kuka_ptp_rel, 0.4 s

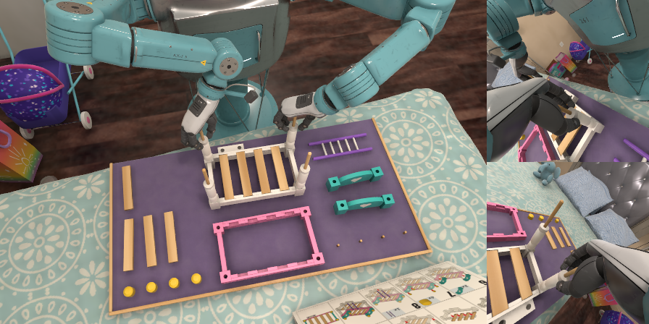R joints 138 15 -113 119 93 -98 155, 478 -114 164, 0 0 -100, 52 -85 0, 21, tips 14 28 124, 24 64 126, 6 64 126. L joints 118 45 -97 104 127 -67 -58, 483 120 164, 0 1 -100, 35 94 1, 21, tips 16 -29 124, 24 -65 125, 6 -65 125. Torso joints 122. Base. Camera 916 -66 876, -45 5 -89, 18 98 -3

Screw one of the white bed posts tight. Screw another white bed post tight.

R: PTP_REL {A1 2.23, A2 12.54, A3 -2.00, A4 14.24, A5 -19.89, A6 14.51, A7 -29.95}
R: GRIP(31.5)
R: SET_thumb({thumb_x 0.9, thumb_y -2.5, thumb_z 0.0})
R: SET_index({index_x -0.2, index_y 4.7, index_z -0.2})
R: SET_middle({middle_x 0.0, middle_y 5.0, middle_z -0.1})
L: PTP_REL {A1 12.97, A2 6.38, A3 -14.06, A4 17.60, A5 -25.77, A6 20.59, A7 54.19}
L: GRIP(29.6)
L: SET_thumb({thumb_x -0.3, thumb_y 3.2, thumb_z -0.1})
L: SET_index({index_x 0.0, index_y -3.7, index_z -0.1})
L: SET_middle({middle_x 0.0, middle_y -2.6, middle_z -0.1})
SET_torso({t1 0.8})
